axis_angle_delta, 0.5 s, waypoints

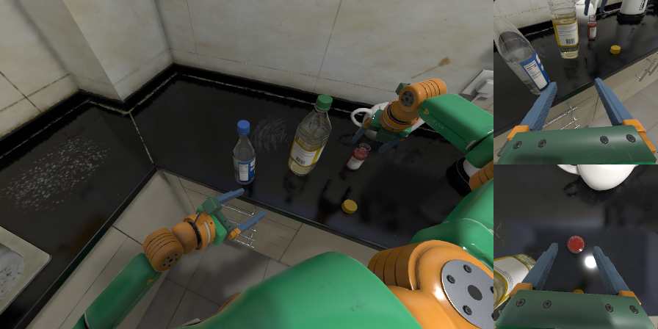R 350 -529 923, 24 -25 -94, -79 -62 -3, 67. L 322 -126 898, 28 -85 -44, -95 -31 -1, 72. Camera 121 -32 1355, 56 -24 -80, -39 -92 0

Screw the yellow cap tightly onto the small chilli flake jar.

right position: 0.5 -0.9 -3.3; rotation: 0.71 -0.19 -0.68 0.7
left position: 0.0 0.0 0.0
